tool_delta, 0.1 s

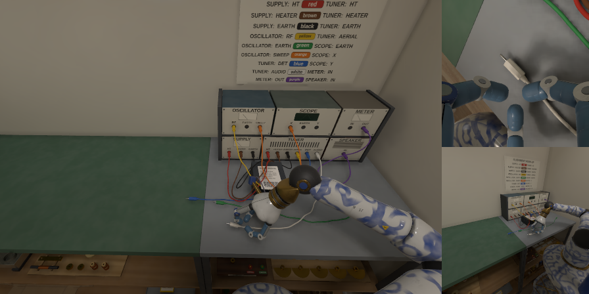R 71 588 336, -56 83 -1, 83 56 2, 18, tips 0 -17 132, 15 8 133, -15 8 132. Base. Head 1 39. Camera 622, 0 63 78, 100 0 0

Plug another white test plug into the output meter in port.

R497502505500499498501t500500500i500500500m499501501 B500500500 E500500
